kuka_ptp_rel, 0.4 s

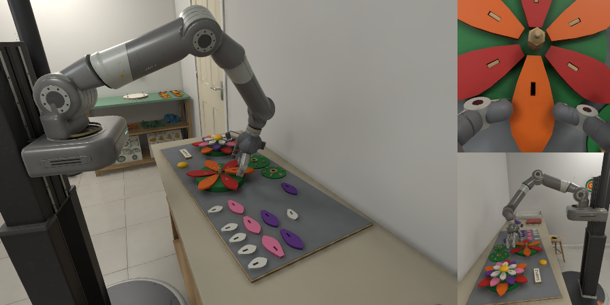R joints 5 63 31 86 -37 61 -65, 568 208 59, -29 13 -95, 24 97 6, 44, tips 0 -36 159, 30 104 172, 0 32 160, -30 104 171. Torso joints 859. Base. Camera 362 -762 563, 15 91 -39, 98 -18 -3

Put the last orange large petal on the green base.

PTP_REL {A1 0.02, A2 0.30, A3 -0.11, A4 -0.23, A5 0.03, A6 -0.14, A7 0.08}
GRIP(29.4)
